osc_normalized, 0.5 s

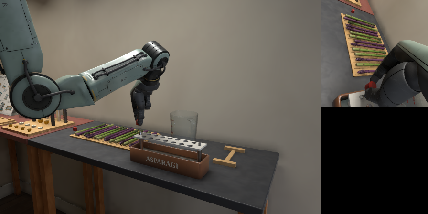R 509 -25 152, 2 3 -100, 59 81 4, 4, tips 20 41 148, 21 73 150, 8 54 76, -13 52 68. Base. Camera -129 -569 354, 80 56 -18, 57 -82 0

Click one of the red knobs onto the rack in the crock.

[-0.006, -0.051, -0.048, -0.002, -0.003, -0.014, 1.00, 0.000, 0.000, 0.000, 0.000, 0.000, 0.000, 0.000, 0.000, 0.000, 0.000, 0.000, 0.000, 0.000, 0.000, 0.000]
